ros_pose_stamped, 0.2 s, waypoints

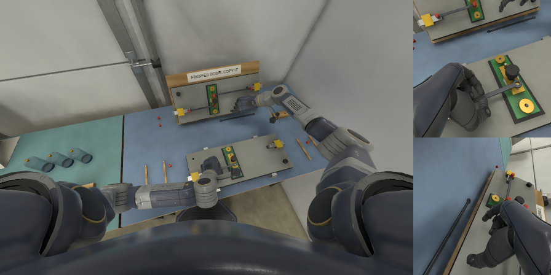R 638 -186 78, 57 14 -81, -25 97 0, 49, tips 15 3 125, 15 91 125, 6 44 74, -10 40 66, -21 39 60. L 295 -63 62, 8 -41 -91, -95 -29 5, 0, tips 19 -36 106, 19 -55 108, 6 -44 68, -10 -42 60, -22 -40 54. Base. Head 0 60. Camera 100 -1 692, 50 0 -87, 0 -100 0
right_pose: {position: {x: 0.6381, y: -0.1858, z: 0.0780}, orientation: {x: -0.119, y: 0.943, z: 0.037, w: 0.307}}
right_gripper: {position: 0.0489}
right_thumb: {thumb_x: 0.0149, thumb_y: 0.0033, thumb_z: 0.1245}
right_index: {index_x: 0.0152, index_y: 0.0906, index_z: 0.1253}
right_middle: {middle_x: 0.0065, middle_y: 0.0438, middle_z: 0.0742}
right_ring: {ring_x: -0.0098, ring_y: 0.0402, ring_z: 0.0661}
right_little: {little_x: -0.0211, little_y: 0.0387, little_z: 0.0596}
left_pose: {position: {x: 0.2946, y: -0.0632, z: 0.0623}, orientation: {x: 0.788, y: -0.576, z: 0.156, w: 0.148}}
left_gripper: {position: 0.0000}
left_thumb: {thumb_x: 0.0186, thumb_y: -0.0360, thumb_z: 0.1060}
left_index: {index_x: 0.0190, index_y: -0.0548, index_z: 0.1080}
left_middle: {middle_x: 0.0065, middle_y: -0.0436, middle_z: 0.0679}
left_ring: {ring_x: -0.0102, ring_y: -0.0416, ring_z: 0.0599}
left_little: {little_x: -0.0217, little_y: -0.0405, little_z: 0.0543}
base: {forward: 0.0000, left: 0.0000, turn_left: 0.000}
head: {pan: 0.001, tilt: 1.049}

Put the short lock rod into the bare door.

right_pose: {position: {x: 0.6383, y: -0.1856, z: 0.0780}, orientation: {x: -0.119, y: 0.943, z: 0.037, w: 0.307}}
right_gripper: {position: 0.0491}
right_thumb: {thumb_x: 0.0157, thumb_y: 0.0030, thumb_z: 0.1247}
right_middle: {middle_x: 0.0065, middle_y: 0.0435, middle_z: 0.0739}
right_ring: {ring_x: -0.0099, ring_y: 0.0403, ring_z: 0.0656}
right_little: {little_x: -0.0207, little_y: 0.0396, little_z: 0.0593}
left_pose: {position: {x: 0.2950, y: -0.0630, z: 0.0630}, orientation: {x: 0.786, y: -0.577, z: 0.168, w: 0.144}}
left_thumb: {thumb_x: 0.0186, thumb_y: -0.0400, thumb_z: 0.1040}
left_index: {index_x: 0.0193, index_y: -0.0507, index_z: 0.1063}
left_middle: {middle_x: 0.0065, middle_y: -0.0446, middle_z: 0.0659}
left_ring: {ring_x: -0.0105, ring_y: -0.0418, ring_z: 0.0593}
left_little: {little_x: -0.0210, little_y: -0.0399, little_z: 0.0539}
base: {forward: 0.0000, left: -0.0004, turn_left: 0.000}
head: {pan: 0.002, tilt: 1.047}
